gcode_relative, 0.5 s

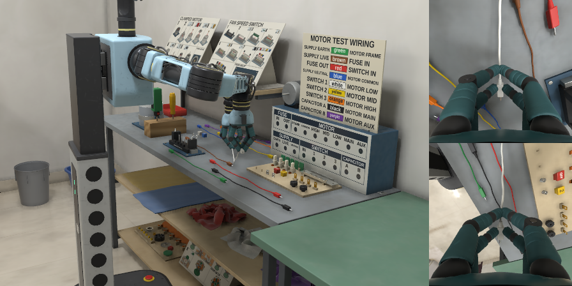R 368 -292 937, 0 0 -100, 97 -24 0, 0, tips 18 -2 131, 19 7 133, -19 11 130, -19 -10 129. L 479 21 850, 0 0 -100, -94 34 0, 0, tips 19 3 132, 19 -7 132, -19 -11 130, -19 10 130. Base. Camera -387 -1833 1437, 38 88 -27, 92 -39 1

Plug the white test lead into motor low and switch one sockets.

T1 G91 G1 X12.9 Y18.1 Z15.7 A0.1 B0.1 C12.3 S0.0
T2 G91 G1 X-1.8 Y-2.7 Z67.2 A0.0 B-0.1 C-7.6 S0.0
